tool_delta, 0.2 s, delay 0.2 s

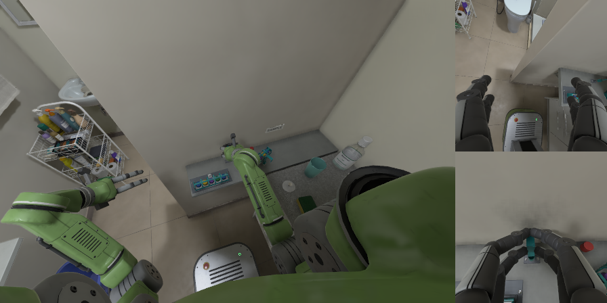R 5 611 480, -25 63 73, 95 1 32, 0, tips 19 -7 146, 18 6 146, -18 12 147, -18 -13 147. L -391 544 247, 9 80 59, 88 -34 33, 126, tips 18 74 147, 18 -74 147, -18 -74 147, -18 74 147. Base. Head -16 53. Camera 1621, 0 80 60, 100 0 0

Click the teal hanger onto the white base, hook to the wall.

R499486492499501500501t500502499i500497498m500492497r500508497 B500500500
